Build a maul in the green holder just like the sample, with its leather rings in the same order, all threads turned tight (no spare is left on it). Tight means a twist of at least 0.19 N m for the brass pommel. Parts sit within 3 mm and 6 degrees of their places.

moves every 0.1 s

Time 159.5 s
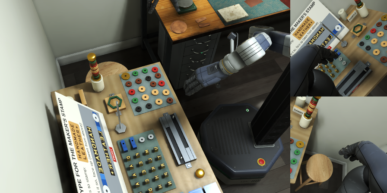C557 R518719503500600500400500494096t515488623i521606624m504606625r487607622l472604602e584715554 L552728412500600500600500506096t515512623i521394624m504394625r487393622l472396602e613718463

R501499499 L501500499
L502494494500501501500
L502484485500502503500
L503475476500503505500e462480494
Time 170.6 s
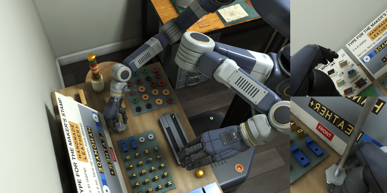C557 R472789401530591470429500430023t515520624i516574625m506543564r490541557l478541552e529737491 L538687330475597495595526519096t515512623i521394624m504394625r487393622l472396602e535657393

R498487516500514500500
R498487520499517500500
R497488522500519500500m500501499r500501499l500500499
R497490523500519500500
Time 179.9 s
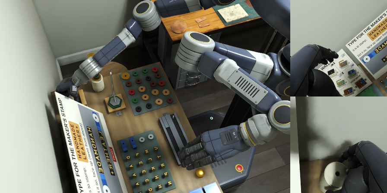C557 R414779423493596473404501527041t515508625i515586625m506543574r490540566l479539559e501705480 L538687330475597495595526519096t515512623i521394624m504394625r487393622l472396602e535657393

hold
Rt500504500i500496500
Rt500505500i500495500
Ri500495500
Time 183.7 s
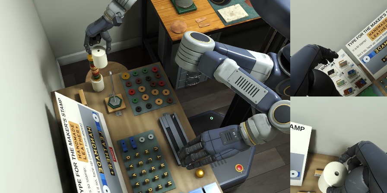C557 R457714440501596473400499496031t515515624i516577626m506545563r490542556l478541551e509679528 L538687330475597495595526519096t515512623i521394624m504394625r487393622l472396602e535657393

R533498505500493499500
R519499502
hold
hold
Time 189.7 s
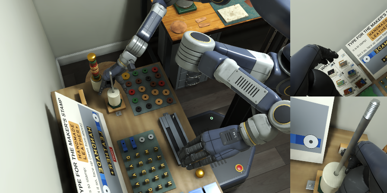C557 R464771432503593463400500491071t515488623i515605624m506543574r490540566l479539560e521715525 L538687330475597495595526519096t515512623i521394624m504394625r487393622l472396602e535657393

R501486514500499500500t500512501i500489501e500485513
R503488520501494500500t500512501i500488501
R505495522501489501500t500512499i500487495
R507502524501485501500t500510493i500487487
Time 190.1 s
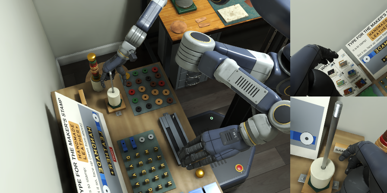C557 R465768441507593464402499480047t515503624i515588623m506543574r490540566l479539560e523707533 L538687330475597495595526519096t515512623i521394624m504394625r487393622l472396602e535657393

R509505524502482501500t500512486i501487483
R509506523502482501500t500511484i500496492
R509506522502482500500t500504491i501498495
R508506518502485500500t500501498i500499500
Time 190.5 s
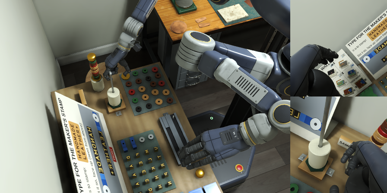C557 R469771452515594470411499454031t516514609i516579609m506543574r490540566l479539560e520689539 L538687330475597495595526519096t515512623i521394624m504394625r487393622l472396602e535657393

R504505516502489501500t500503500i501495498m500500499r500500499l500500499e487467494
R504505513501490501500t500502499i500499500m500501500r500501500l500501500e497488499
R506506514501488501500t500505498i500497499m500500498r500501499l500501499e513517509
R508510516502484501500t500499498i499502499m500500501r500500501l500500501e527541515
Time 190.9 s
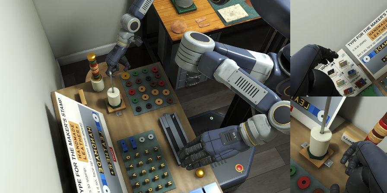C557 R470774458518595475420499440027t516518608i516576608m506544573r490541565l479540559e520683540 L538687330475597495595526519096t515512623i521394624m504394625r487393622l472396602e535657393

R510515520501482501500e530548511
R511523524501482501500i500502499m500500501e526542505
R510526522502484501500
R507525517502487501500
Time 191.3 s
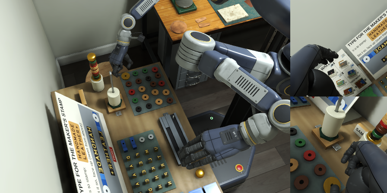C557 R474784468522596482437500422030t516516607i516578607m506544574r490540566l478539560e531701543 L538687330475597495595526519096t515512623i521394624m504394625r487393622l472396602e535657393

R505517510501491501500
R503507504
hold
hold
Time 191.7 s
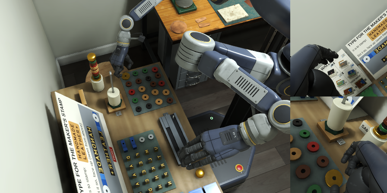C557 R475788470523596484442500419030t516516607i516578607m506544574r490540566l478539560e533705542 L538687330475597495595526519096t515512623i521394624m504394625r487393622l472396602e535657393

R501500499
R501505499
R502511499
R502514499
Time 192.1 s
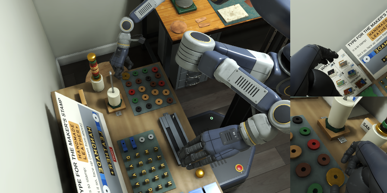C557 R475791470523596484442500419030t516516607i516578607m506544574r490540566l478539560e533707541 L538687330475597495595526519096t515512623i521394624m504394625r487393622l472396602e535657393

R502515499
R501514499
R501512499e497506494
R501506499
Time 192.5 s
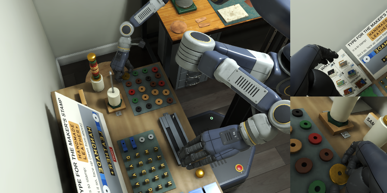C557 R475797470523596484442500419030t516516607i516578607m506544574r490540566l478539560e533711539 L538687330475597495595526519096t515512623i521394624m504394625r487393622l472396602e535657393

hold
R502501500t500505499i500495500
hold
Ri500495500
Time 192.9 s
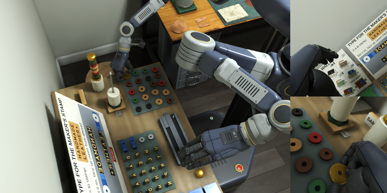C557 R475797470523596484442500419024t516519606i516574607m506544574r490540566l478539560e533711538 L538687330475597495595526519096t515512623i521394624m504394625r487393622l472396602e535657393

Rt500504500i500501500
Rt500501500i500499500l500500499
Rt500503500i501496499m500500498r500500498l500500498
Rt500506499i501492498m500500497r500500497l501500497
Ri501492498m500500497r500500497
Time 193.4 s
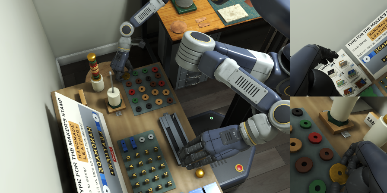C557 R475797470523596484442500419023t516520606i517572607m506544572r490540564l479539558e533711538 L538687330475597495595526519096t515512623i521394624m504394625r487393622l472396602e535657393

Rt500508499i501492498m500500497r500500497l501501497
Rm500500497r500500497
Rt500508498m500500497r500500497l501501498
Rm500500497r500500497l500500498
Rm500500497l500500498
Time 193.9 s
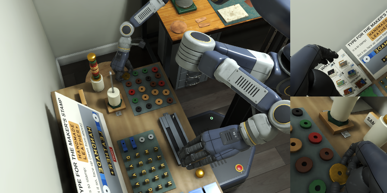C557 R475797470523596484442500419022t516520606i517572607m506544568r490540560l479540554e533711538 L538687330475597495595526519096t515512623i521394624m504394625r487393622l472396602e535657393

R501500499m500500497r500501497l500500498e503506498
Re510515496
Rm500500497l500501498e514522493
Re516524490
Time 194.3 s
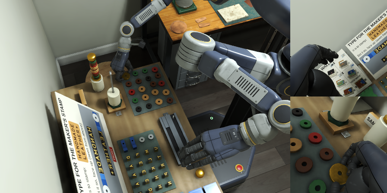C557 R475797470522596484442500419022t516520606i517572608m506544565r490541558l479540552e537716537 L538687330475597495595526519096t515512623i521394624m504394625r487393622l472396602e535657393

R501500499m500501498r500501499e516524488
Re515524486
Re514523484
Rr499501499l500501500e513523482
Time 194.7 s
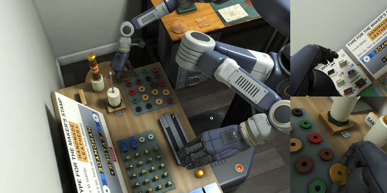C557 R475797470522596484442500419023t516520606i517572608m506545563r490542557l478541551e544726532 L538687330475597495595526519096t515512623i521394624m504394625r487393622l472396602e535657393

Re512522480
Re510520479
Re509518478
Re507517477
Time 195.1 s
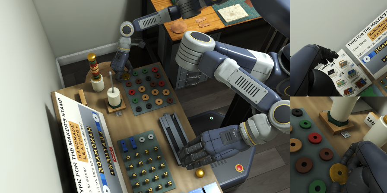C557 R475797470522596484442500419023t516521606i517572608m506545563r490542556l478542551e549735523 L538687330475597495595526519096t515512623i521394624m504394625r487393622l472396602e535657393

Re506516477
Re505514477
R501496498e503509483
R500490497
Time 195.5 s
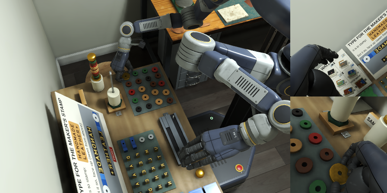C557 R475797470523596484442500419023t516521606i517572608m506545563r490542556l478542551e552741514 L538687330475597495595526519096t515512623i521394624m504394625r487393622l472396602e535657393

R497486488t500506499i501493498r500501499
R494486474t500503499i500496499
R489483462m500500501r500500501
R484480458t501504498i501495498r500500501
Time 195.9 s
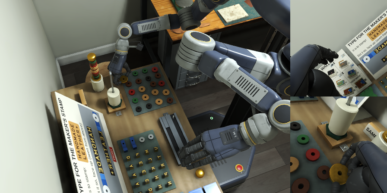C557 R472791460523596484442500419023t516520607i517572608m506545563r490543556l478542551e547740513 L538687330475597495595526519096t515512623i521394624m504394625r487393622l472396602e535657393

R482474475500504500500t501505499i501494498
R482467506500510501500i501493498r500500499
R485462527500513501500t500506498m500500499e500493514
R491460533499513500500t500507498i501492497
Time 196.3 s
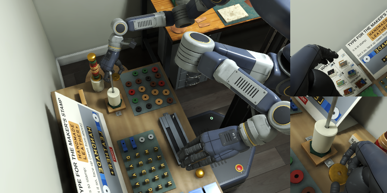C557 R464777458520596482433500426023t517520607i517572608m506545563r490543556l478542551e542737515 L538687330475597495595526519096t515512623i521394624m504394625r487393622l472396602e535657393

R498460525499514500500
R504462512500516500500r500501500
R511463498501517500500
R516462489500518500500
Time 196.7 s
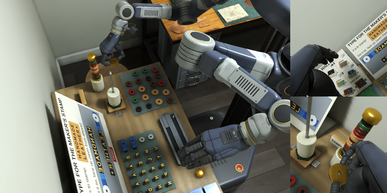C557 R465761464515596477417500444023t517520607i517572608m506545562r490543556l478542551e546737517 L538687330475597495595526519096t515512623i521394624m504394625r487393622l472396602e535657393

R519461484500519500500e505504496
R520460482500519499500e498501497
R521461481500519499500e491499496
R520462479500518500500e483496496
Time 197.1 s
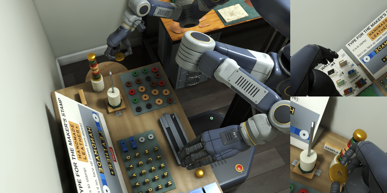C557 R473744457508596474404500470023t517520607i517572608m506545562r490543556l478542551e547739515 L538687330475597495595526519096t515512623i521394624m504394625r487393622l472396602e535657393

R514466477500516500500e472491497
R505472473500514500500e464486495
R494482470500509499500
R486491468
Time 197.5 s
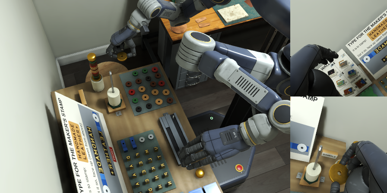C557 R475732446502596473400500490023t517520607i517572608m506545562r490543556l478542551e533734512 L538687330475597495595526519096t515512623i521394624m504394625r487393622l472396602e535657393

R481496468
R479498469
R483502475
R489506484
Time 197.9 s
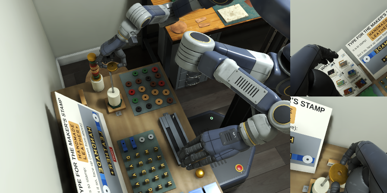C557 R466732432503596473400501490023t517520607i517572608m506545562r490543556l478542551e522728506 L538687330475597495595526519096t515512623i521394624m504394625r487393622l472396602e535657393

R495506492
R500503497
hold
hold
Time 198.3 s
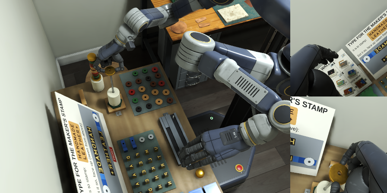C557 R465733430503596473400500490023t517520607i517572608m506545562r490543556l478542551e521728504 L538687330475597495595526519096t515512623i521394624m504394625r487393622l472396602e535657393

hold
R501500502
R501502503
R501506502
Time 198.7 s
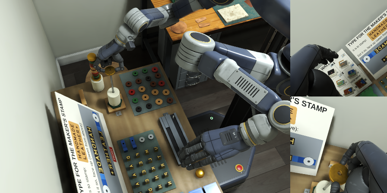C557 R465734431503596473400500490023t517520607i517572608m506545562r490543556l478542551e522729505 L538687330475597495595526519096t515512623i521394624m504394625r487393622l472396602e535657393

R501510501499500500500e506504503
R501518500495500500500e516511504
R501527501492500500500e527519503
R501536501494500500500e532521500
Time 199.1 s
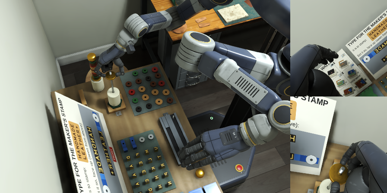C557 R464744431503594465400500490023t517520607i517572608m506545562r490543556l478542551e529734506 L538687330475597495595526519096t515512623i521394624m504394625r487393622l472396602e535657393

R502543500497500500500e531519497
R501546500e529517495
R501546500499500500500e526514494
R501540500e521510495
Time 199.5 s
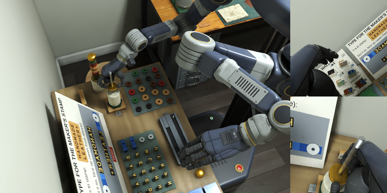C557 R464764431504593463400500490023t517520607i517572608m506545562r490543556l478542551e542741504 L538687330475597495595526519096t515512623i521394624m504394625r487393622l472396602e535657393

R501531501t500506498i501494498e514507495
R502517500t500502499i500498499e507503497
Rt500499500i500501500
R501499500t500497500i500502500
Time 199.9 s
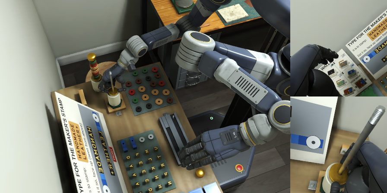C557 R465771431504593463400500490024t517520607i516574608m506545562r490543556l478542551e547743503 L538687330475597495595526519096t515512623i521394624m504394625r487393622l472396602e535657393

Rt498496500i500503500
Rt498496501i500504500
Rt500497501m500499503r500499502l500499501
Rt501499500m500499507r500498505l501498505
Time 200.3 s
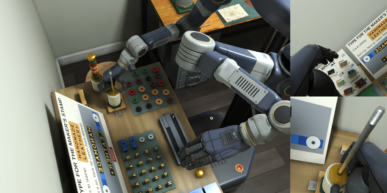C557 R465771431504593463400500490030t516515607i516577608m506544564r490543557l478541552e546743503 L538687330475597495595526519096t515512623i521394624m504394625r487393622l472396602e535657393

Rm500499509r500499504l500499503
Rr500497504l501498503
Rm500500505r500498504l501498503
Rt499500500
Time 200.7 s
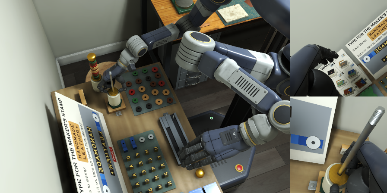C557 R465771431504593463400500490030t516516607i516578608m506543573r490540563l479539557e546743503 L538687330475597495595526519096t515512623i521394624m504394625r487393622l472396602e535657393

Rl500500502
R502499502t500503500i500496500r500501502l500501502
R504493509500498500500t501505499i500495500
R508487516501495501500i500495500
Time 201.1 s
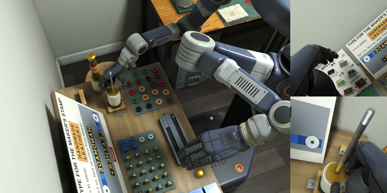C557 R465769433504593464401500488024t516519607i516574608m506543574r490540565l479539559e547743504 L538687330475597495595526519096t515512623i521394624m504394625r487393622l472396602e535657393

R515483523501490501500t500501500i500499500r500500501
R523482526501485500500t500502500i501497499m500500499r500500499
R526487522501482500500t499499500i500499500m500500501r500500501e515500511
R525495514501481501500t500502499i500496499m500500499r500500499l500500499e513500510
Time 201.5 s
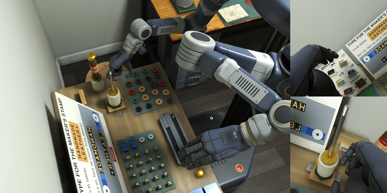C557 R475763443510594467406499466022t516520606i517571607m506543574r490540566l479539559e555744507 L538687330475597495595526519096t515512623i521394624m504394625r487393622l472396602e535657393

R523505504501481501500t500501500i499501500m500500501r500500501l500500501
R522512496502482501500i500499500m500500499r500499500l501500500
R521518490502482500500i500502501m500500501r500500501l500500501
R521521487501482500500
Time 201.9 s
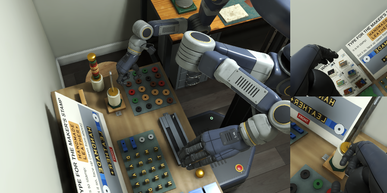C557 R484769441518595473419499442020t516522606i517571608m506543574r490540566l479539560e559745508 L538687330475597495595526519096t515512623i521394624m504394625r487393622l472396602e535657393

R521523486501482501500
R521523486501482501500
R521523486501482501500e497498503
R521523486502482501500
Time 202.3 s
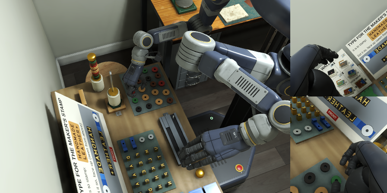C557 R493780435523595481438499422021t516522606i517572608m506543574r490540566l478539560e561745507 L538687330475597495595526519096t515512623i521394624m504394625r487393622l472396602e535657393

R521523486502482501500
R522523485501482501500
R520521486501483501500
R517518488501486501500
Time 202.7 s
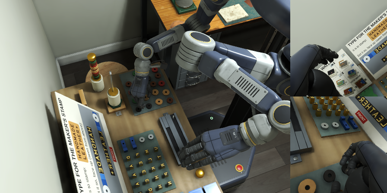C557 R502789429525596489461500408021t516522606i517572608m506543574r490540566l478539560e558745508 L538687330475597495595526519096t515512623i521394624m504394625r487393622l472396602e535657393

R511510494500492500500
R505503499500497500500
hold
hold
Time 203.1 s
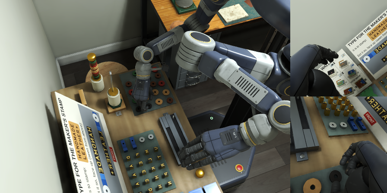C557 R504791429526596491465500406021t516522606i517572608m506543574r490540566l478539560e557744508 L538687330475597495595526519096t515512623i521394624m504394625r487393622l472396602e535657393

R501505500
R502512499
R502514499
R502512500
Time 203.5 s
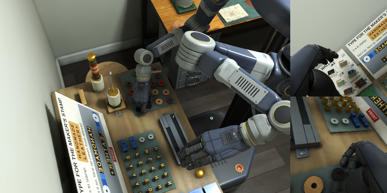C557 R504796428526596491465500406021t516522606i517572608m506543574r490540566l478539560e557745507 L538687330475597495595526519096t515512623i521394624m504394625r487393622l472396602e535657393

R501506501
R501502501
hold
Rt501504500i500496500
Rt501505500i500495500
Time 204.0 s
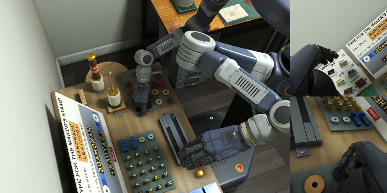C557 R504797428526596490465500406020t517522606i517571608m506543574r490540566l478539560e558745506 L538687330475597495595526519096t515512623i521394624m504394625r487393622l472396602e535657393

Ri500495500
R501500500i500495500
Ri501495500
Rt499498500i500499500
Rt500501499i501498498m500500499r500500499l501500499
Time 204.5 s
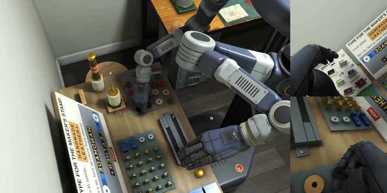C557 R504797428526596491465500406014t517525606i518565608m506543574r490540566l478539560e558745506 L538687330475597495595526519096t515512623i521394624m504394625r487393622l472396602e535657393

Rt500505498i501496497m500500497r500500497l501500497
Rt500507498i501494497
Rm500500497r500500497l501500497
Rt500504499i500494499m500500497r500500497l501500497
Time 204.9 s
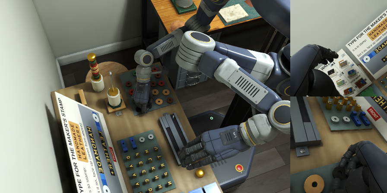C557 R504797429526596491465500406012t517527606i518566607m506543571r490540563l479539557e558745506 L538687330475597495595526519096t515512623i521394624m504394625r487393622l472396602e535657393

Rt500502500i500496500m500500497r500500497
Ri501496499m500500497r500500497l500500498
R501499500t500502499i501495498m500500497r500500497l500500498
R501494500t500503498i501494497m500500497
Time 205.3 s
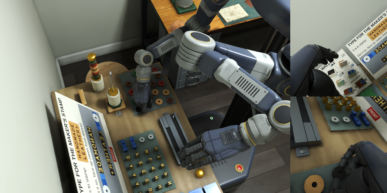C557 R504797428526596491465500406012t518527606i518566608m506544567r490540560l479539554e558745506 L538687330475597495595526519096t515512623i521394624m504394625r487393622l472396602e535657393

R499486500500502500500t500501499i501496498m500500497r500501498l500501499
R495477501500507500500m500501498
R491470502500513500500r499502499e503500501
R487466502500517500500l500501500e503501500
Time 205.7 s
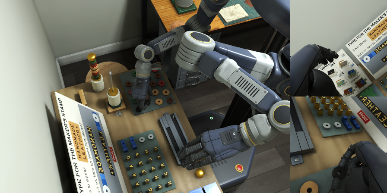C557 R501788429525596488455500411012t518527606i518565608m506544564r490541558l479540553e559745507 L538687330475597495595526519096t515512623i521394624m504394625r487393622l472396602e535657393

R486464502500518500500t499502499e500501499
R486464502500518500500e497500499
R485464502500518500500e493499499
R485464502500519500500e488498500
